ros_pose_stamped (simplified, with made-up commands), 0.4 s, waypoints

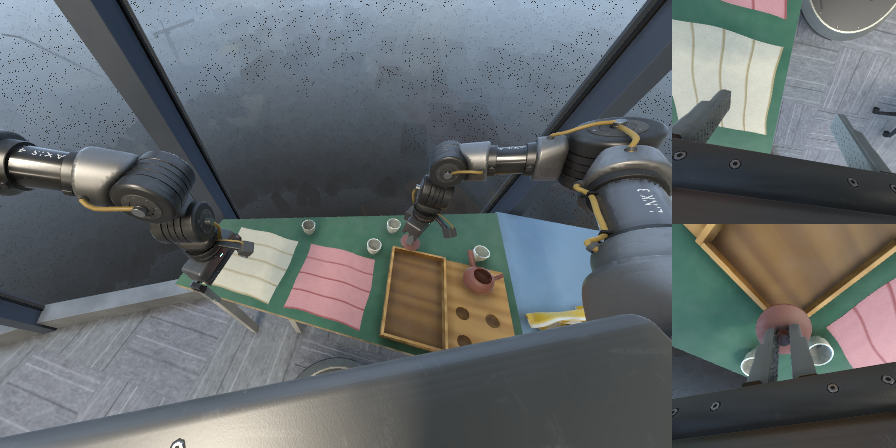R 478 -317 135, 0 1 -100, -61 79 0, 14. L 400 206 221, 0 0 -100, -89 45 0, 110. Base. Camera 124 -12 733, 60 -10 -79, -16 -99 0
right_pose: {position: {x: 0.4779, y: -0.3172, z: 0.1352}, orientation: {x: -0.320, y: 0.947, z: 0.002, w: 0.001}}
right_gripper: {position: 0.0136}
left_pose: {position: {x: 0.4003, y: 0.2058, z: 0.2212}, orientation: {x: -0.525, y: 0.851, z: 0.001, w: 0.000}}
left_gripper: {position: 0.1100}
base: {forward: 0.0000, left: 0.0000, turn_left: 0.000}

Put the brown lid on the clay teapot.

right_pose: {position: {x: 0.3927, y: -0.4464, z: 0.1352}, orientation: {x: -0.320, y: 0.947, z: 0.003, w: -0.001}}
right_gripper: {position: 0.0077}
left_pose: {position: {x: 0.4001, y: 0.2055, z: 0.2214}, orientation: {x: -0.525, y: 0.851, z: 0.001, w: 0.001}}
